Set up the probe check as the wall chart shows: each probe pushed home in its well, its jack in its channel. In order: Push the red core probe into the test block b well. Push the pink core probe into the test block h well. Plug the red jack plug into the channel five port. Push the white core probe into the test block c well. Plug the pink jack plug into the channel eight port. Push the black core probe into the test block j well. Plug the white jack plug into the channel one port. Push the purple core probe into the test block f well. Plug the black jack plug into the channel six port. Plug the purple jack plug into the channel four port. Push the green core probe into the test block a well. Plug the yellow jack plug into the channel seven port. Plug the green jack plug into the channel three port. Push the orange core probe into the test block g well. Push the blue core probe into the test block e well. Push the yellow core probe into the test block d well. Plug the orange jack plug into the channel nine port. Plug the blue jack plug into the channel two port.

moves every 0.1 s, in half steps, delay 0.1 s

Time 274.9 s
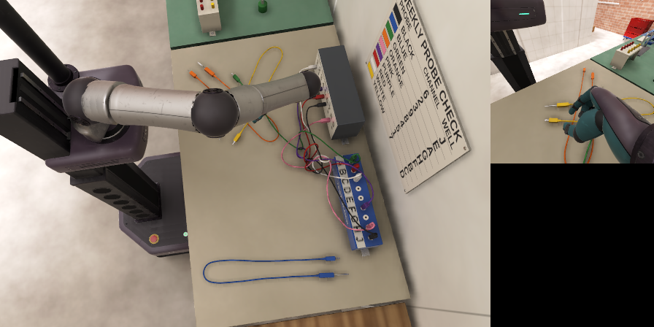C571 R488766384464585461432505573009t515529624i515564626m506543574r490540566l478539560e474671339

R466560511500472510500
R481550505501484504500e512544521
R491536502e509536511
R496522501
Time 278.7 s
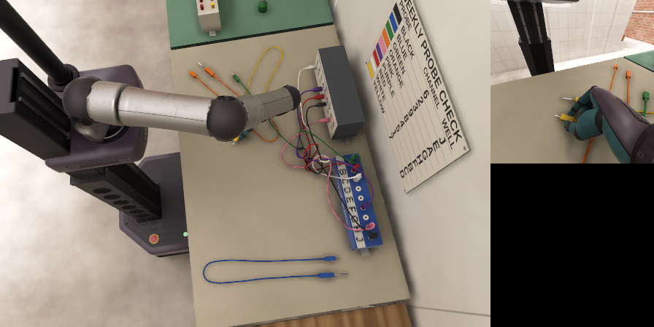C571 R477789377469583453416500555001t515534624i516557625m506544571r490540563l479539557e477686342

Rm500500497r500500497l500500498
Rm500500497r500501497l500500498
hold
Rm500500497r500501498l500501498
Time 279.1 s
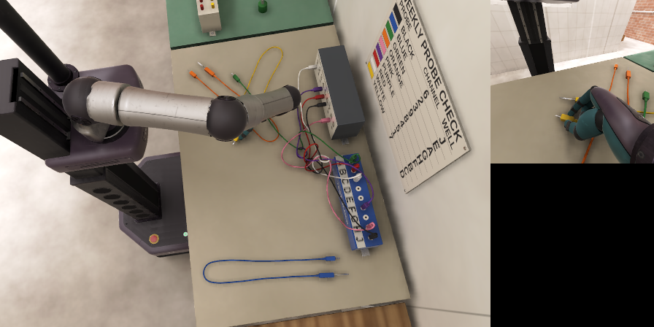C571 R477789377469583453416500555001t515535624i516557625m507544568r490540560l479540554e477686342

hold
Rm500500497r500501498
hold
Rt503518494m500501498r500501499l500501499
R499498498
R499490498
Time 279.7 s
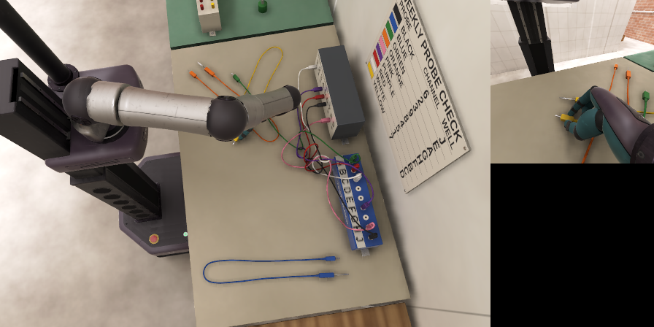C571 R477789377469583453416500555001t515535624i516557625m507545563r490542557l478541551e477686342

R499480498r499501499
R500462500500504500500
R502446503500510500500
R509436505500526500500
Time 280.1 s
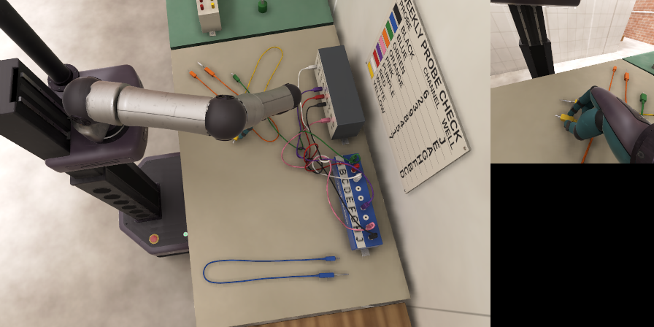C571 R477785377469583453417500555001t515535624i516557625m507545563r490542556l478542551e477683342

R517434509500544500500
R524438512500562500500
R531442517500576500500e473474432
R533444517500582500500
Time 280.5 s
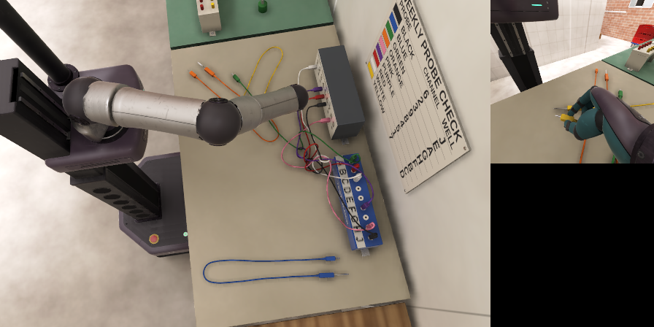C571 R480774380458583463434500575001t515535624i516557625m507545563r490542556l478542551e474677336

R533446517501586502500
R533446517502588499500
R533448517500588500500
R534454514500588500500
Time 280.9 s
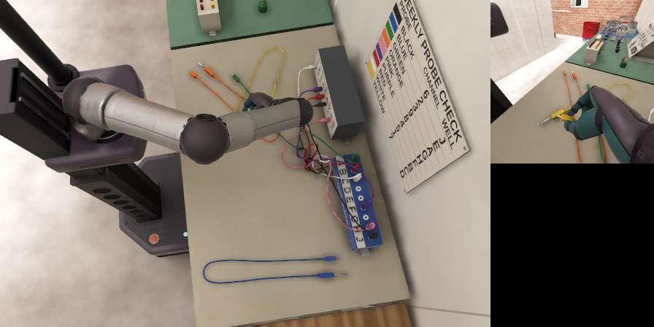C571 R486764384445583490484500599001t515535624i516557625m507545563r490542556l478542551e466669321

R534462514500588500500
R537474512500586500500
R537482509498586501500
R537488509498586501500
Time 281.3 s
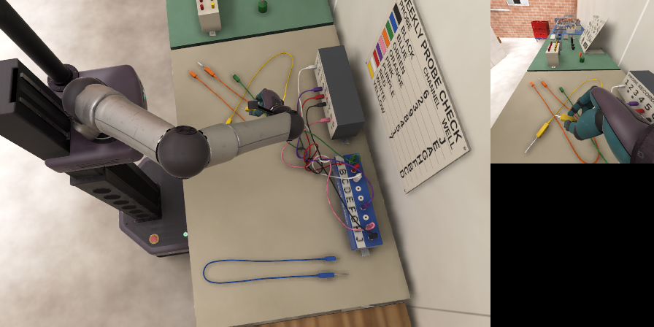C571 R493759388447583518533501594001t515535624i516557625m507545563r490542556l478542551e458662312

R537490509497586500500
R537492509497586500500
R536492510498586501500
R536492510498586501500
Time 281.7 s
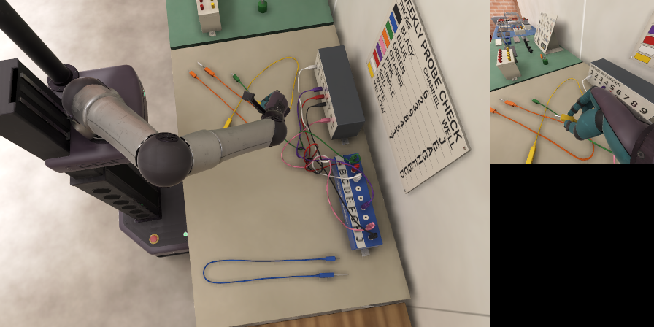C571 R499758390458583538570503571001t515535624i516557625m507545563r490542556l478542551e453658308

R534492511498584501500
R534492511497584502500
R533494513498584501500
R534496511500586503500
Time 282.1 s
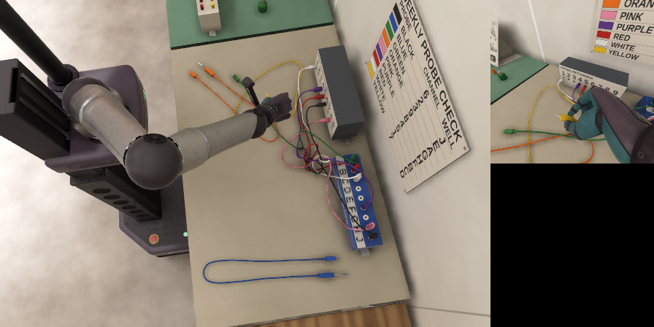C571 R507756393483583554597505524001t515535624i516557625m507545563r490542556l478542551e448654306

R536498510500586503500
R541502504499584506500
R544508501499582506500
R550514496499582506500e554530550
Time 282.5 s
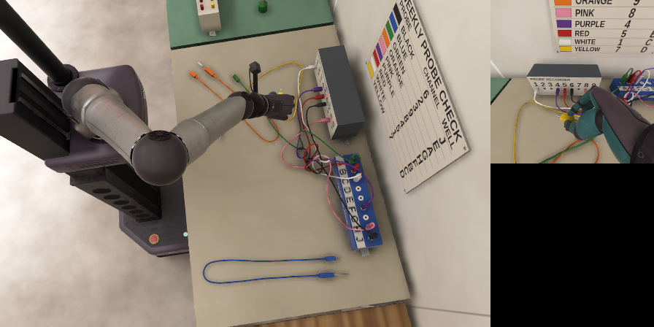C571 R514756394505582557598507481001t515535624i516557625m507545563r490542556l478542551e451656308

R554518494501582504500
R557520491502582506500
R555522490504582505500
R557522491504582505500e558546569
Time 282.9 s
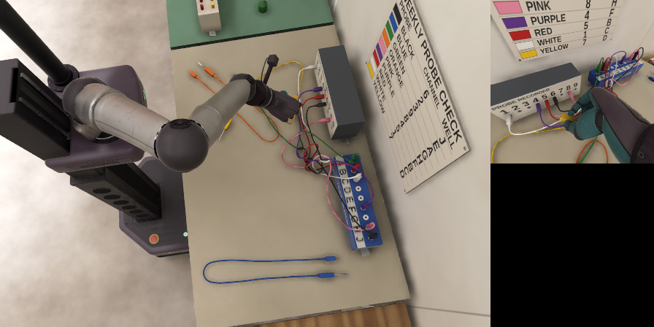C571 R526760392530582548574512434001t515535624i516557625m507545563r490542556l478542551e462662319

R558524493504582505500e557556570
R555530495505576504500e554560572
R550540499504570502500e549564573
R542552502501558502500
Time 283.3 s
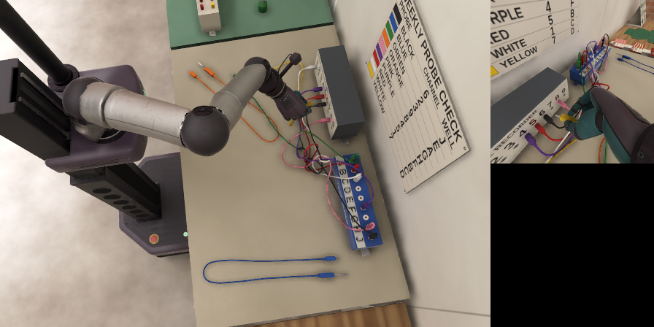C571 R535764390545582535542515411001t515535624i516557625m507545563r490542556l478542551e469669327

R535562503500546500500
R526560505500532500500
R520550502500520500500
R511534501500512500500
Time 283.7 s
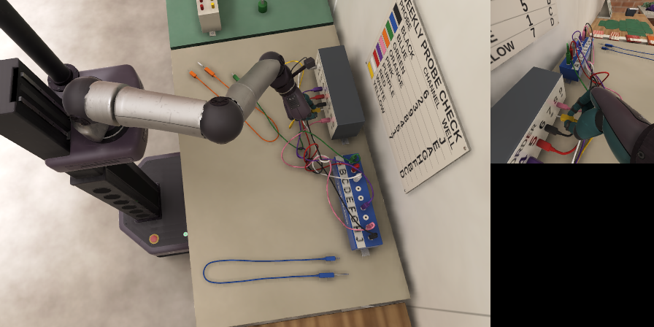C571 R541774391552582523518516403001t515535624i516557625m507545563r490542556l478542551e475679338

R504520499
R502510499
hold
hold
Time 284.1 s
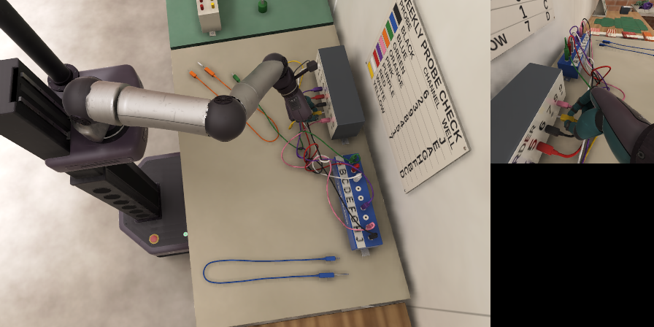C571 R543778391553582521514516402001t515535624i516557625m507545563r490542556l478542551e477684341

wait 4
R500498500502500496500
R506498501501500492500
R508500501501500492500
R510502500
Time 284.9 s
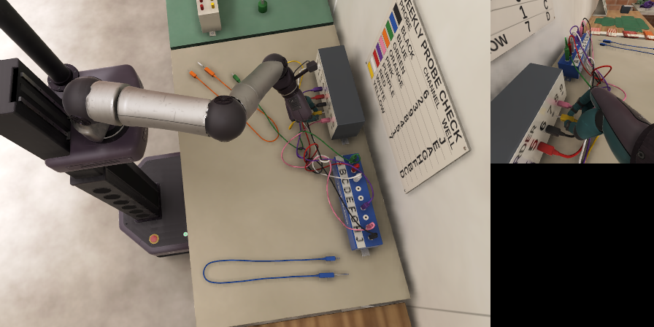C571 R543778391555581521515516402001t515535624i516557625m507545563r490542556l478542551e477684341

R510500503
R509498505
R508498507
R506498505
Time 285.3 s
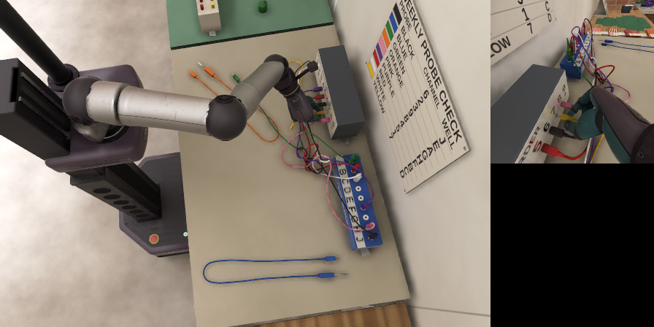C571 R545778391556580521515516402001t515535624i516557626m507545563r490542556l478542551e477685342

hold
hold
hold
R506498505t504522491i504478490
R509498508t505533484i507467482m500500501
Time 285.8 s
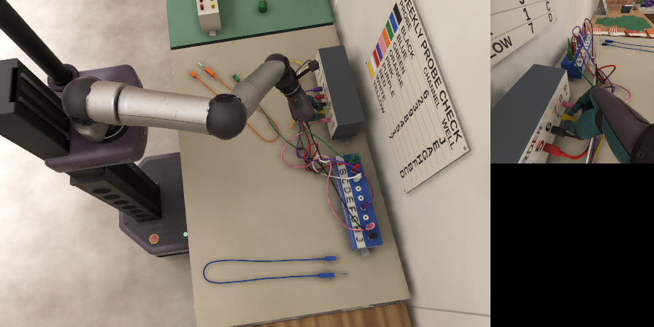C571 R546778392556580521515516402001t515535624i516557626m507545563r490542556l478542551e477685343

R511498511500498497500t506536481i508465479
R513496510i507464479
R515496509m500500499r500501500
R517496509t505534482
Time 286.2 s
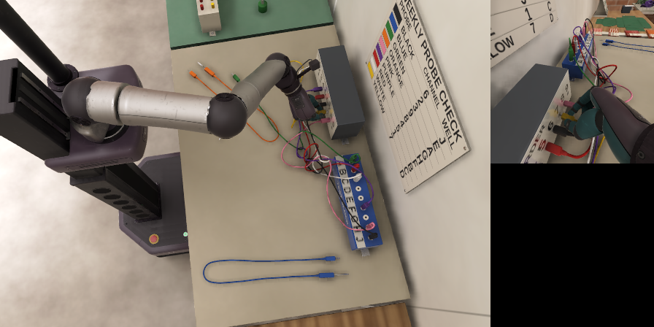C571 R547778392556580521515515402000t516537623i516558626m507545564r490542556l478542551e477685344

R520498510
R520498510t504533482i508463478
R520498510
hold
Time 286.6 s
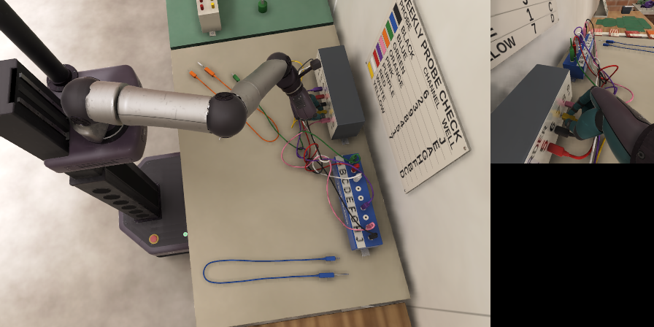C571 R547778392556580521515515402000t515538623i516559626m507545563r490543556l478542551e478686345

hold
R509498508502498499500
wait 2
R505498506t503517493i504479491
R504498505t500499500i500499500
R501498502t500498500i500502500
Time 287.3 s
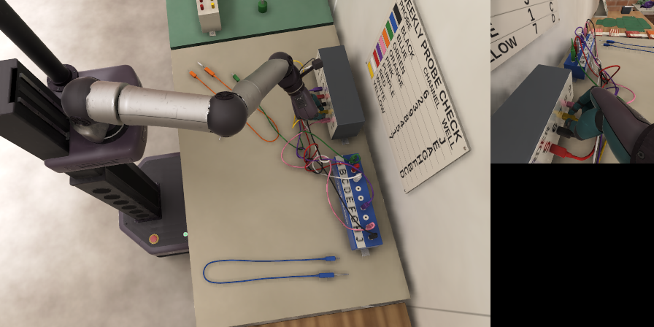C571 R548778393556580521515515402000t514538623i516560626m507545562r490543556l478542551e478686345

R499500498t500496500i499503500
R496500498t501494500i500503499m500500502r500499502l500499501
R495498496t501494501m500497504r500500504l501497503
R493494498t501493502i500503499m500500505r500499504l501498505
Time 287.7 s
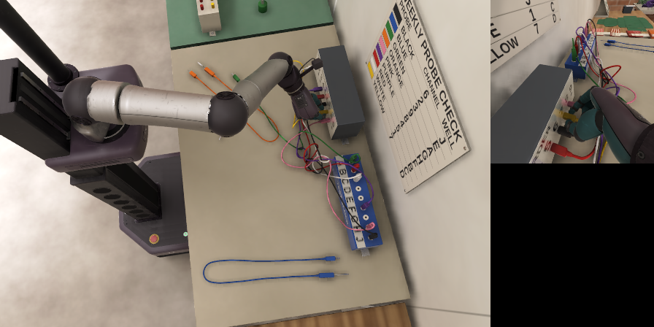C571 R549778393557580521515515402003t514536622i515563626m507545563r490543556l478541551e478686345

R489488496t500493503m500498506r500497504
R481476492t500492503i499503500m499500507r500498504l500500502
R471462489t500493502r500499504l500500502e491476472
R459448489500494500500t500495501i499500500m500501504r500501503e486460465
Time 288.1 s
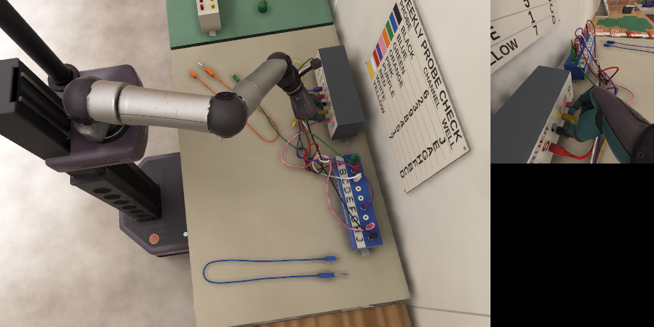C571 R547776392557579522516515402009t515530625i515565625m507543570r490540562l479539556e477684343

R448438492499486498500t500501499i500498500r500500502l501500502e480446458
R440434501499470498500t500503499r500500502e474434454
R433436514498454497500l500500502e468430449
R427442526496438495500e463430445
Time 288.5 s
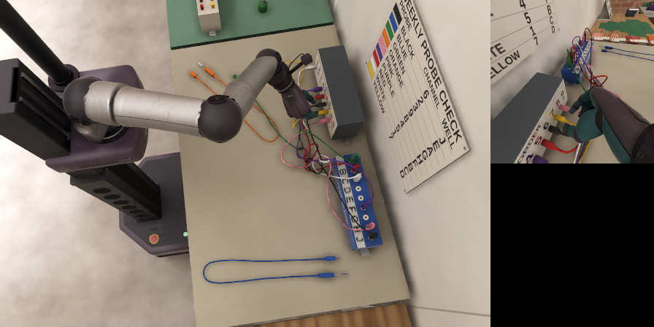C571 R538766392555579527526515405011t515528625i515564625m507543574r490540565l479539558e473673335

R423450534496428495500l500500501e458434446
R422458540496422495500e457440448
R423466542496420495500e455450446
R423474542498418494500e457462448
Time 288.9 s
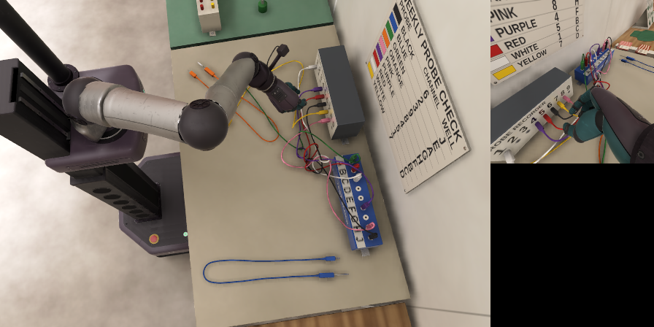C571 R526757398542579545562512423010t515529624i515564625m507544574r490541566l478539559e466662326

R423480542498418494500e460474448
R423488544499418493500
R424496546499418493500
R424506546501418492500
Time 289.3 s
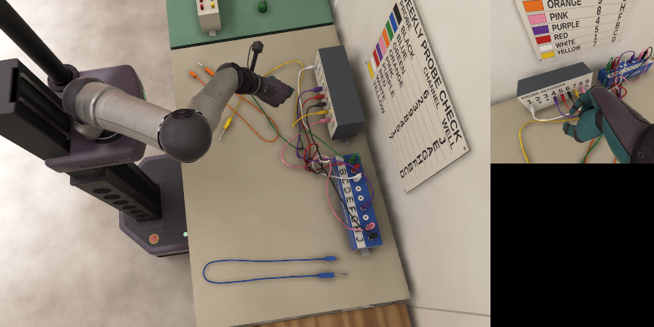C571 R514754405523578558588508454010t515529624i515564625m507544574r490541566l478539559e461659319

R426514548502418493500
R427526546502418493500
R427536546504420495500
R428552548504420495500
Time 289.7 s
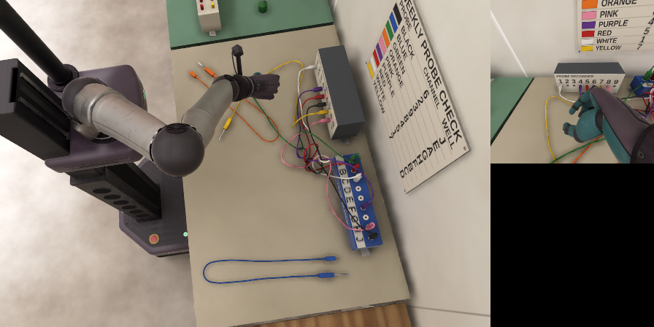C571 R501756414497578563600504500010t515529624i515564625m507544574r490541566l478539559e458661313

R428566548506420495500
R434576546505426496500
R442580540505436496500
R458576530503454498500
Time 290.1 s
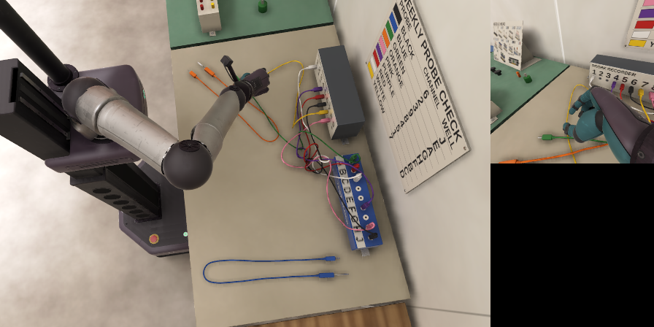C571 R488766422471577557590501544010t515529624i515564625m507544574r490541566l478539559e461674310

R472566519502470499500
R485550509502484499500
R492534503
R496520501
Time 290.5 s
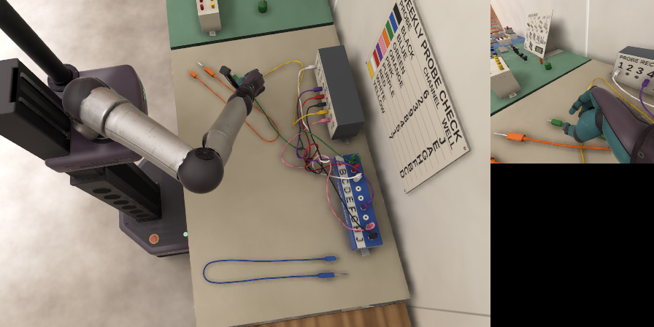C571 R482778425460577550578499562010t515529624i515564625m507544574r490541566l478539559e465687312

R500508500
hold
hold
hold
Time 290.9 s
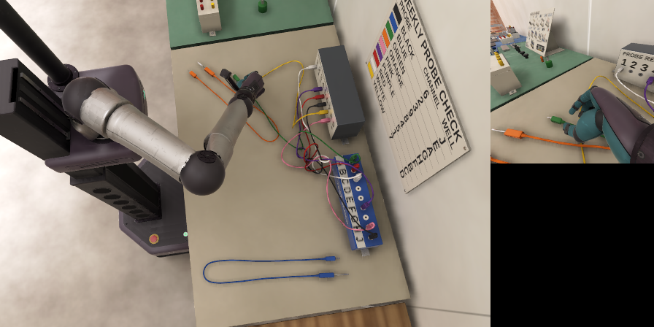C571 R482780426460577550577499563010t515529624i515564625m507544574r490541566l478539559e465690312

R492504509t500498500i500502500
R486508518
R477518533498502501500
R474524538
R476532534
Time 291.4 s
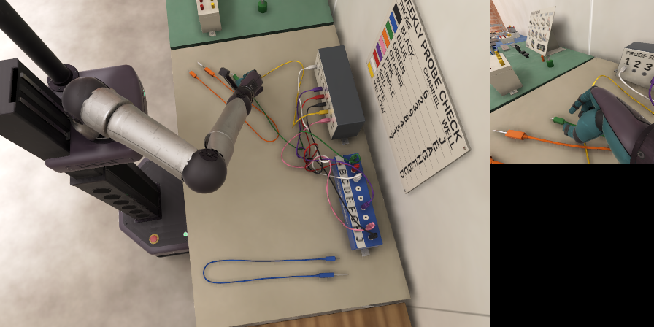C571 R480782428460577550578499563012t515527624i515566625m507544574r490541566l478539559e466691314

R481534525
R490530513500500500500
R494522505
R497512500
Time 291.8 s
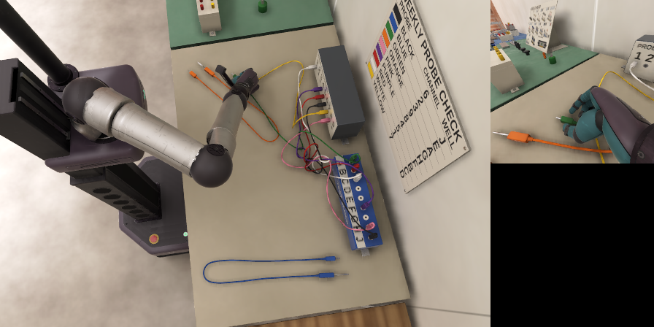C571 R477788433460576550578500563013t515527624i515566625m507544574r490541566l478539559e468698318

R497506500
hold
hold
hold
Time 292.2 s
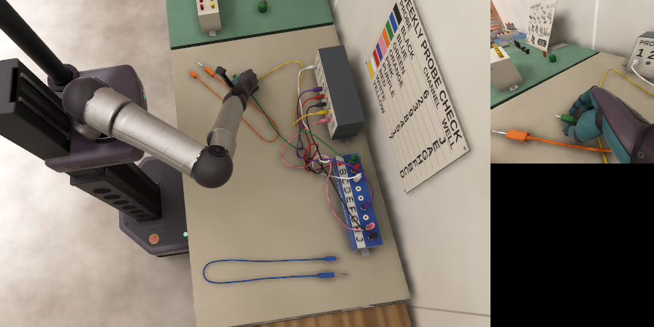C571 R477789433460577550578500563012t515527624i515566625m507544574r490541566l478539559e468699318

Rt500506500i500496500
hold
R499498498i500496500
Rt499505500i500496500
Rt499504500i500496500
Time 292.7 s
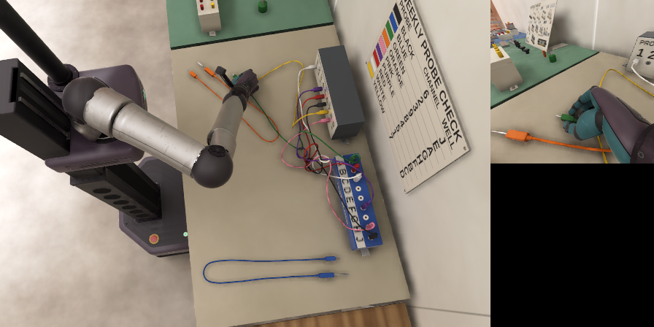C571 R477789433460577550578500563005t515533624i515562625m507544574r490541566l478539559e468698318

Rt500505500i501496500
Rt500503499i500498499
Rt501509497i502492497m500500498r500500498l501500499
Rt501514495i502486495m500500497r500500497l501500497
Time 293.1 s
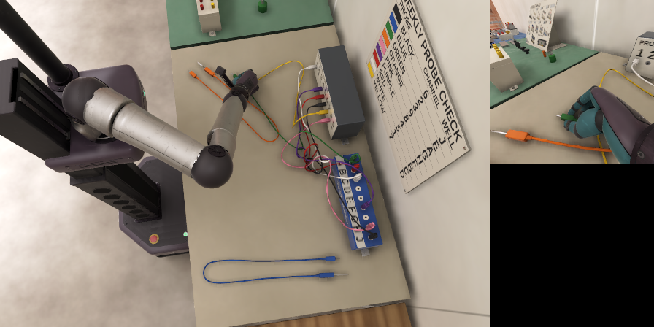C571 R477789433460577550578500563002t515535625i516560625m507544574r490541566l478539559e468698318

Rm500500497
Rt501507498i501493498m500500497r500500497l501500497
Ri501493498m500500497r500500497l501501497
Rm500500497
Rm500500497r500500497l500500498
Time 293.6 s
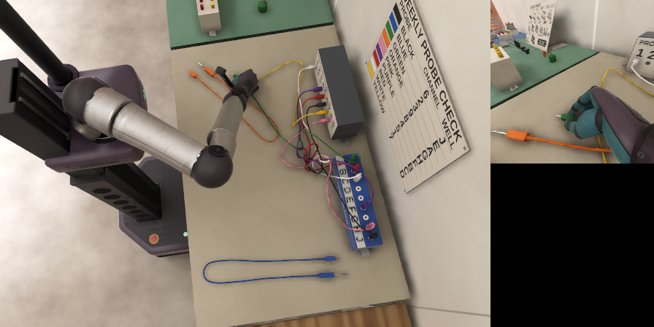C571 R477789433460577550578500563001t515536624i516559625m507544570r490540562l479539555e468698318

Rm500500497l500500498
hold
Rm500500497r500501497l500501498
hold
hold
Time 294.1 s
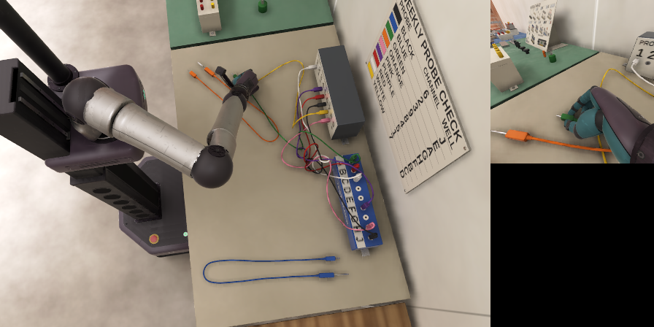C571 R477789433460577550578500563001t515536624i516559625m507544565r490541558l479540552e468698318

Rt500504499i500496499r499500500
Rt500499500i500499500m500500501r500499501l500499501
Rt500498500i500502500
Rt500498500i500502500l500500501
hold
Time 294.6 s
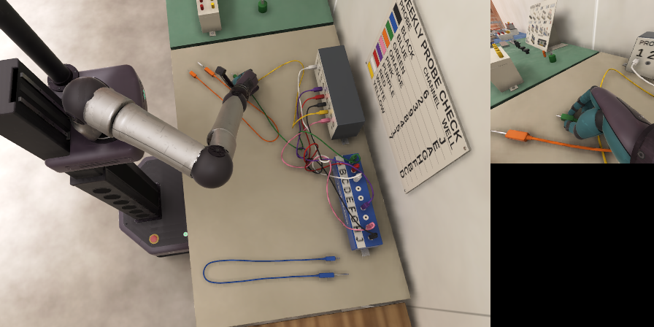C571 R477789433460577550578500563004t515534625i516561625m507544565r490540558l478540552e468698318

Rt500499500
Rt500498500m500499503r500500503l500500502
R497496500m500498504r500500504
Rm500498504r500499504l501499505
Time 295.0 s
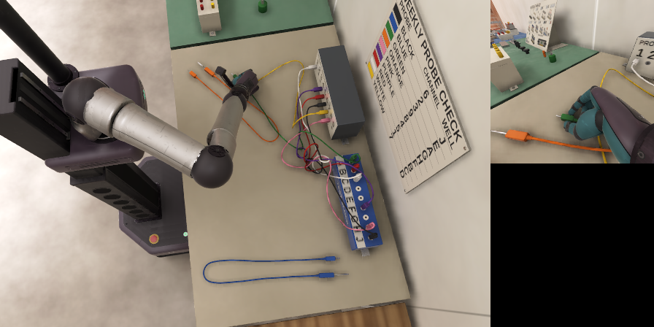C571 R477789433460577550578500563005t515532625i516562626m507543567r490540560l478540553e468698318

Rm499499503r500500502
Rr500500502l501499504
Rm500500502r500500502l500500502
Rm500500502r500500502l500500502
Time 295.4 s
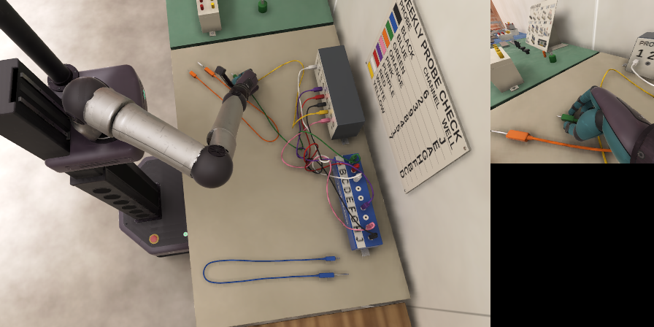C571 R477788433460577550578500563005t515531625i516562626m507542571r490540564l479539559e468698318

Rr500500502
Rt500506500i500495500m500502503r500501502
R500498500
Ri500494500
Rt501504498i501495498
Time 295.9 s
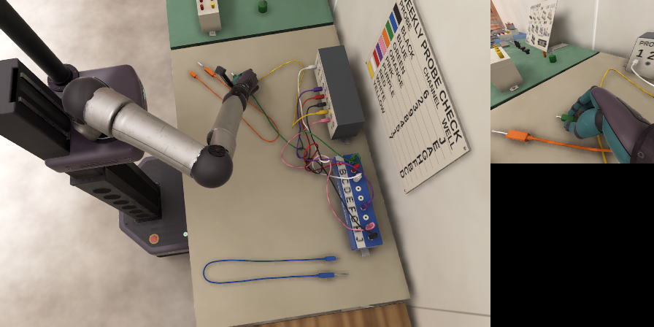C571 R477788433460577550578500563002t515534625i515560626m507543574r490540566l479539560e468698318

Rt501511496i502488496m500500498r500500498l500500498
Rt502518493i503483493m500500497r500500497
Rt502520493i503482493m500500497l501500497
Ri503481492m500500497r500500497l501501497
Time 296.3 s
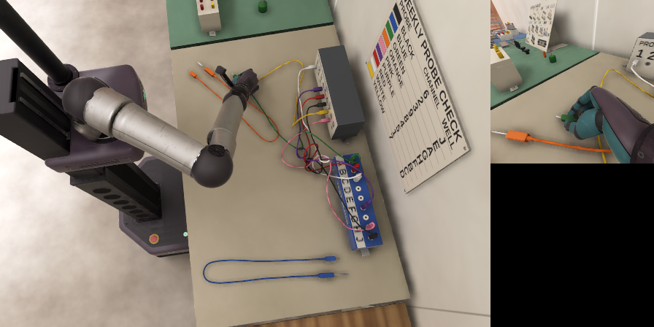C571 R477788433460577550578500563000t515536624i516558625m507544572r490540564l479539558e469698318

Rm500500497r500500497
Rm500500497l500500498
Rm500500497r500500497l500500498
hold
Rm500500497r499500497l500501498
hold
Rm500500497r500501498l500501498
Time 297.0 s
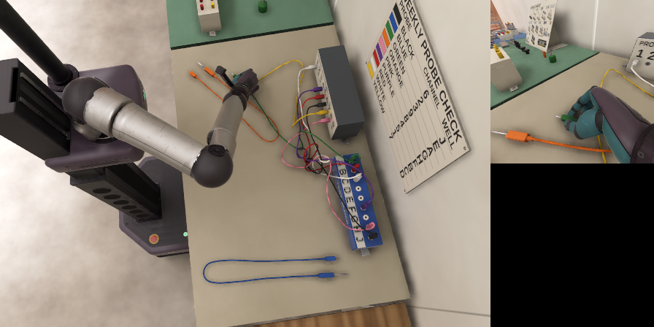C571 R477788433460577550578500563000t515536624i516558625m507544566r490540558l479540553e469698318

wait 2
R497490500m500501498r499501499l500501499
R499478498
R500460497500504500500
R506446495500510500500r500502499
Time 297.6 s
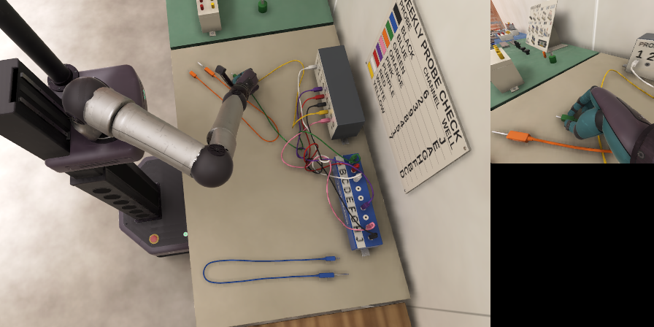C571 R477787433460577550578500563001t515536624i516558625m507545563r490542556l478542551e469697318

R517438492500526500500
R531436488500542500500e489454486
R546440484500560500500e489466486
R555446480500574500500
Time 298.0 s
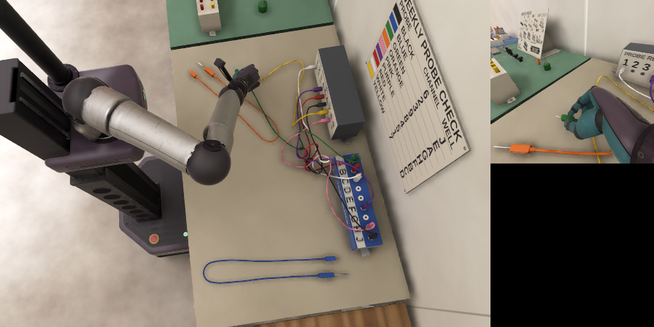C571 R481776432469577556587500549001t515536624i516558625m507545563r490543556l478542551e467687316

R560450479500582500500
R562454479500586500500
R564456481500586500500
R566462481499586498500
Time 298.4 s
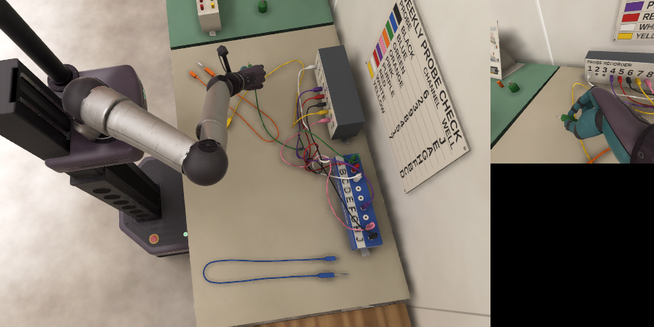C571 R491769430493576564599500511001t515536624i516558625m507545563r490543556l478542551e467685317

R571472480498588497500e534526567
R578482480498590497500e537538577
R584492481496590495500e537550587
R588500483495592494500
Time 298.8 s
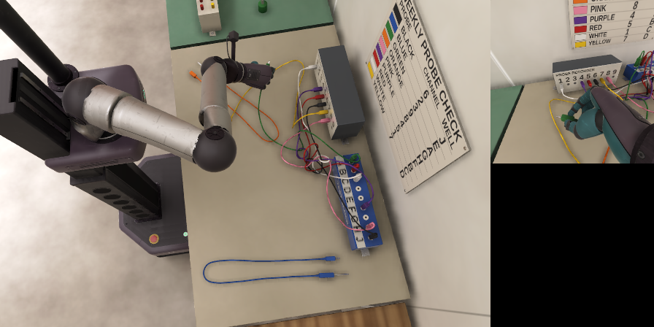C571 R506764426529577557590499456001t515536624i516558625m507545563r490543556l478542551e474690329

R589504484495592494500
R590506486495592494500
R587514488495586496500
R579524491495578496500e510556611
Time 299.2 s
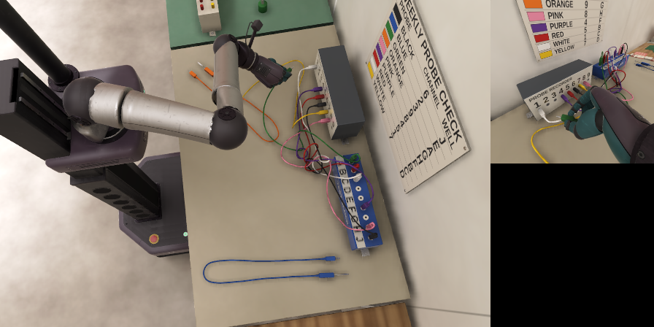C571 R521764422553577536561496421001t515536624i516558625m507545563r490543556l478542551e478696343

R568540496496566498500e502562600
R554552498497552500500
R538554501499536498500
R528548501499522498500
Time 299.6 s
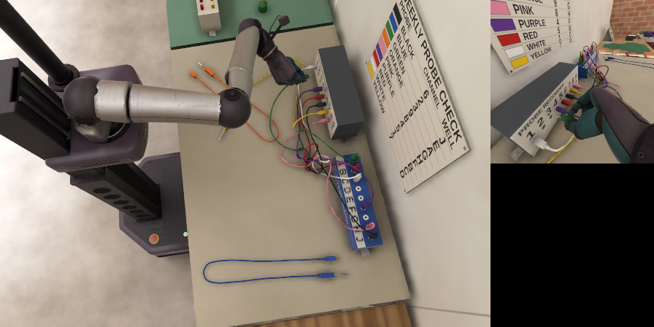C571 R535771421563577509522493403001t515536624i516558625m507545563r490543556l478542551e478707363

R516534501
R510520500
R503510498
hold
